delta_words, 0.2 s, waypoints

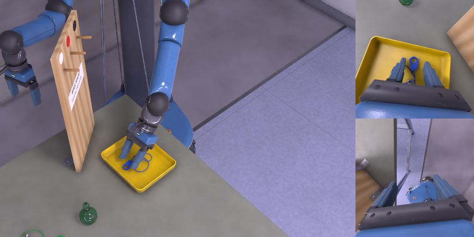R -499 1185 1156, 3 99 -10, -86 8 51, 94. L -133 1288 965, -43 79 -44, -72 0 69, 47. Camera 1316, 2 74 67, 100 -2 0

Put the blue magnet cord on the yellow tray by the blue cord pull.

R right 0 L right 1 up 3 open 5
